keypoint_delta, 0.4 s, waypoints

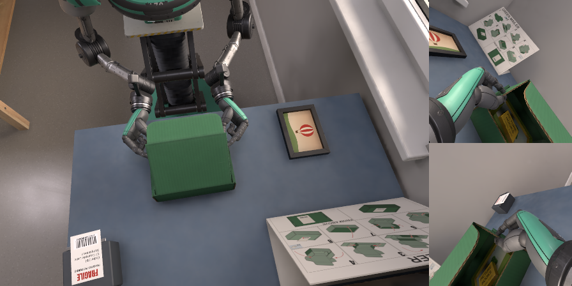R -183 702 274, 63 14 -77, -78 7 -62, 0, tips 16 39 124, 18 55 125, 7 45 63, -10 43 56, -22 41 51. L 34 706 308, -36 15 -92, -93 -9 35, 0, tips 15 -37 124, 19 -52 125, 6 -45 63, -10 -43 56, -22 -42 51. Base. Camera 1626, 0 92 40, 100 0 0

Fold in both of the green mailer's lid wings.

R499500499506501505499501499t499495500i498506500m500500501r500499501l501499500 L502502499492502503501503499t506475490i501519491m500500500r500500500l500500500 B500500500
